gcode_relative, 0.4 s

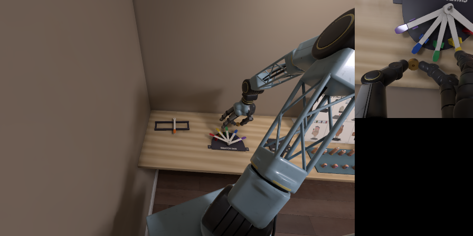R 538 -400 82, 1 -1 -100, 36 93 0, 20, tips 0 -24 175, 30 95 176, 0 20 178, -30 97 176. Camera 15 177 869, 64 -22 -74, -32 -95 0

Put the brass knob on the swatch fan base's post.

G91 G1 X-57.0 Y73.3 Z2.0 A0.2 B-0.1 C5.1 S5.3
